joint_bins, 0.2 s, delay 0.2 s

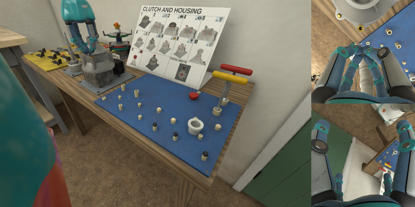R joints 121 70 -78 96 127 -109 -32, 382 -249 1301, 0 0 -100, 0 100 0, 126, tips 0 -73 123, 72 0 123, 0 72 123, -72 0 123. L joints 64 115 -88 120 -81 62 30, 283 534 964, 0 1 -100, 97 24 0, 6, tips 0 9 124, 10 0 123, 0 -10 124, -10 0 123. Torso joints 482. Base. Head 47 37. Camera 135 64 1089, 54 58 -61, 73 -68 0

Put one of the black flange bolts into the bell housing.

128 128 128 128 128 128 128 255 128 128 128 128 128 128 128 128 128 128 128 128 128 131 131 104 140 139 96 0 128 128 128 128 128 128 128 128 128 128 128 128 128 128 128 128 128 128
